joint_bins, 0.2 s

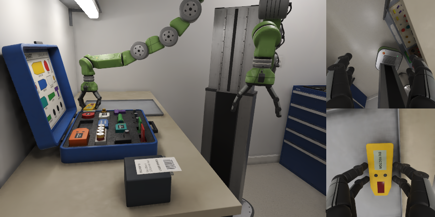R joints 61 38 14 30 150 99 141, 351 -684 884, 0 0 -100, 60 -80 -1, 56, tips 19 -36 146, 18 36 146, -18 36 146, -18 -36 146. L joints 6 -43 73 87 71 -160 165, 370 229 1025, 0 0 -100, 19 -98 0, 126, tips 18 74 147, 18 -74 147, -18 -74 147, -18 74 147. Torso joints 834. Base. Camera 1199 364 1225, -82 -52 -26, -54 84 3

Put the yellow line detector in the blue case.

128 128 128 128 128 128 128 59 128 139 126 128 113 125 128 113 125 128 143 125 128 128 128 128 128 128 128 255 128 128 128 128 128 128 128 128 128 128 128 128 128 128 128 128
